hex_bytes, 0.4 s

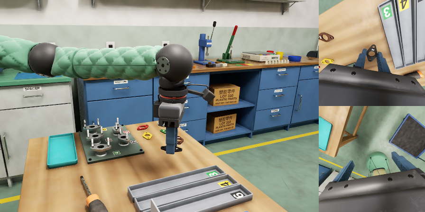R -489 111 432, 0 100 0, -37 0 -93, 110. L 35 290 576, 0 100 0, -21 0 -98, 31. Camera 353, 0 31 95, 100 -1 0

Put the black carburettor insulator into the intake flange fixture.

7FA7FB8058008008000005CC70C6BB7E9802B81CF5
